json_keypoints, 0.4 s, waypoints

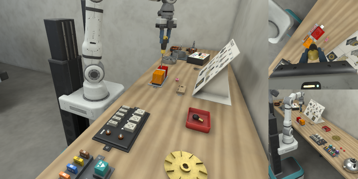R 394 239 255, 1 0 -100, 67 74 0, 31. Base. Camera 609 -700 423, -34 82 -46, 91 40 3
{"arm": {"points": [393.3, 238.5, 375.0, 377.1, 219.7, 254.9, 411.3, 257.4, 255.1]}, "base": [0.0, 0.0, 0.000]}

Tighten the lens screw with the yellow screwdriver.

{"arm": {"points": [393.6, 238.3, 370.8, 384.5, 240.1, 250.8, 404.3, 237.2, 250.9]}, "base": [0.1, 0.0, 0.000]}
